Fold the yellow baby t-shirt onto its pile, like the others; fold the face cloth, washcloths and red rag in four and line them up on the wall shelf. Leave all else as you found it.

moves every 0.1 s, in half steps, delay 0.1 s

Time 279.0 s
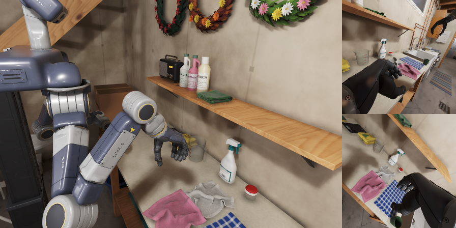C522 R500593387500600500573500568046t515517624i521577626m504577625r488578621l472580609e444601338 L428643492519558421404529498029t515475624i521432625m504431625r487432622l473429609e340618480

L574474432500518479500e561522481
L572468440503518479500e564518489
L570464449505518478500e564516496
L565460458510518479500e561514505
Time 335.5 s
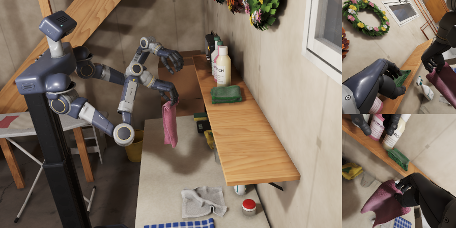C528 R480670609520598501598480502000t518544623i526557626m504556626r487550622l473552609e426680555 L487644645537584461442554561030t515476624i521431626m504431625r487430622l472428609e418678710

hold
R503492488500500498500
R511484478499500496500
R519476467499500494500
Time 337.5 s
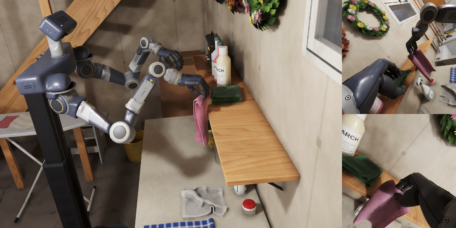C528 R518652581540591501591459502000t518544623i526557626m504556626r487550622l473552609e428671544 L487644645537584461442554561030t515476624i521431626m504431625r487430622l472428609e418678710

R557504502499500494500e514482513
R559504502499500494500e514478513
R559504502500500492500
R557502502500500490500
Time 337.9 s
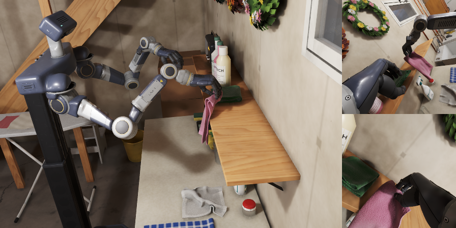C528 R532653580544590501590456502000t518544622i526557626m504556626r487550622l473552609e430667547 L487644645537584461442554561030t515476624i521431626m504431625r487430622l472428609e418678711

R557502502500500490500
R557500502500500490500
R554498503502500490500
R544498503502500490500
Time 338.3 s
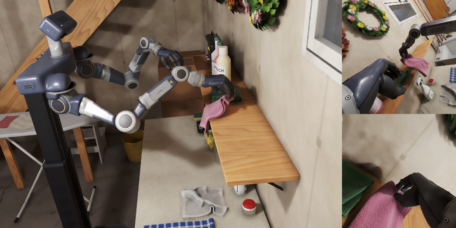C528 R545654581550587501587450502000t518544622i526557626m504556626r487550622l473552609e433663552 L487644645537584461442554561030t515476624i521431626m504431625r487430622l472428609e418678711

R531498500
R514498501499502496500
hold
hold
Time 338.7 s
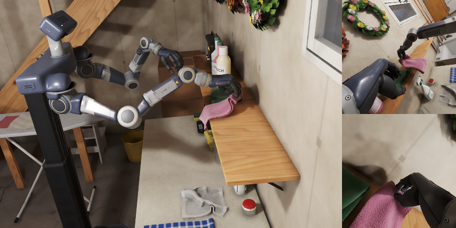C528 R552654581553585501585447502000t518544622i526557626m504556626r487550622l473552609e435659556 L487644645537584461442554561030t515476624i521431626m504431625r487430622l472428609e418678711

hold
hold
hold
hold
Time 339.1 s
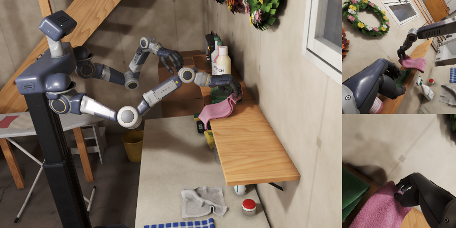C528 R552654581553585501585447502000t518544622i526557626m504556626r487550622l473552609e435659556 L487644645537584461442554561030t515476624i521431626m504431625r487430622l472428609e418678711

hold
hold
hold
hold
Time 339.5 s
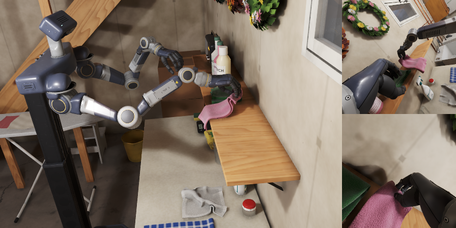C528 R552654581553585501585447502000t518544622i526557626m504556626r487550622l473552609e435659556 L487644645537584461442554561030t515476624i521431626m504431625r487430622l472428609e418678711

hold
hold
hold
R496498499
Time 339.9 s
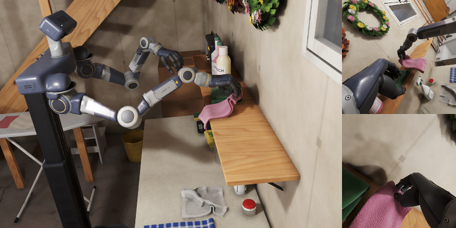C528 R552654581553585501585447502000t518544622i526557626m504556626r487550622l473552609e435659556 L487644645537584461442554561030t515476624i521431626m504431625r487430622l472428609e418678711

hold
hold
hold
hold
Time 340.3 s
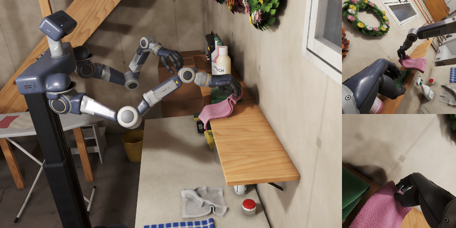C528 R552654581553585501585447502000t518544622i526557626m504556626r487550622l473552609e435659556 L487644645537584461442554561030t515476624i521431626m504431625r487430622l472428609e418678711

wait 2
R502496500500498498500
R508492500
R516488501501500496500
R522486503502500492500
